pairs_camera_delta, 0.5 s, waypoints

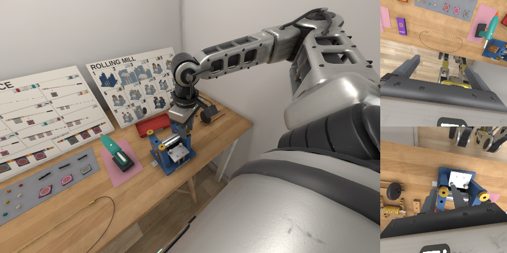R -12 15 441, 0 70 72, -47 63 -61, 36. L -353 65 93, 0 69 72, 76 -46 45, 110. Base. Head -40 46. Camera 463, 0 -69 -72

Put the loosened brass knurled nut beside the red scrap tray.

R: rotation rx=+0.0 ry=+44.1 rz=+45.6 | L: position x=+0 y=+0 z=+0 | base forward=+0 left=+0 turn_left=+0.0
